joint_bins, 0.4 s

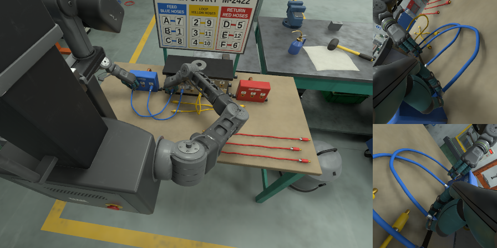R joints 64 33 -69 79 93 -59 -64, 606 -72 872, 26 4 -96, -9 100 2, 9, tips 19 34 124, 24 57 126, 6 58 126, -10 43 56. L joints 69 44 -76 80 106 -58 -77, 606 170 875, 26 -4 -96, 10 99 -2, 9, tips 17 -33 124, 26 -56 126, 6 -58 126, -10 -43 56. Torso joints 307. Base. Camera -167 -276 1652, 57 9 -82, 14 -99 0

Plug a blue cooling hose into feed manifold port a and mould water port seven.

128 126 130 122 127 131 119 0 128 128 128 128 128 128 128 128 128 128 128 128 129 125 130 122 126 130 120 1 128 128 128 128 128 128 128 128 128 128 128 128 128 128 128 128
